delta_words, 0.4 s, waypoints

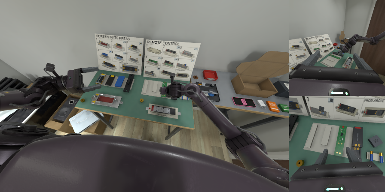R 154 575 416, -5 81 59, 100 1 7, 60. L -233 350 333, 94 7 32, 32 3 -95, 110. Base. Camera 664, 0 84 54, 100 0 0

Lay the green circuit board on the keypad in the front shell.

R right 8 down 8 away 29 cw 15 L right 0 tipaway 0
